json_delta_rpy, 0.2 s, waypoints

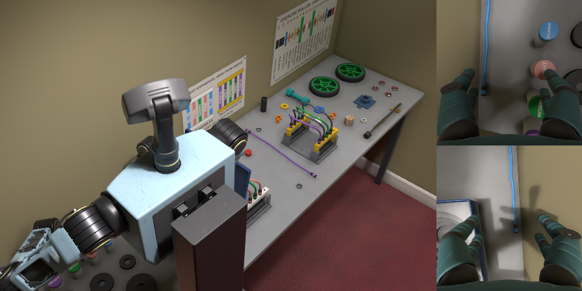R 494 -132 132, 24 25 -94, 97 -4 24, 93, tips 19 -55 131, 19 54 131, -19 54 131, -19 -54 131. L 446 187 87, 20 -32 -93, -98 -9 -18, 111, tips 19 64 131, 19 -64 131, -19 -63 131, -19 63 131. Base. Camera -593 441 1447, 53 -51 -68, -69 -72 0

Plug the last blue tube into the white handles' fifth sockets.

{"right": {"position": {"x": 5.4, "y": -14.0, "z": -33.0}, "rotation": {"roll": -7.1, "pitch": 5.1, "yaw": 2.7}, "thumb": {"thumb_x": 0.0, "thumb_y": -0.2, "thumb_z": 0.0}, "index": {"index_x": 0.0, "index_y": 0.3, "index_z": -0.1}, "middle": {"middle_x": 0.0, "middle_y": 0.3, "middle_z": -0.1}, "ring": {"ring_x": 0.0, "ring_y": -0.4, "ring_z": -0.1}}, "left": {"position": {"x": 22.4, "y": 16.5, "z": -9.3}, "rotation": {"roll": 9.4, "pitch": 6.3, "yaw": -0.5}, "thumb": {"thumb_x": -0.1, "thumb_y": -0.3, "thumb_z": -0.2}}, "base": {"forward": 0.2, "left": 0.4, "turn_left": 0.0}}
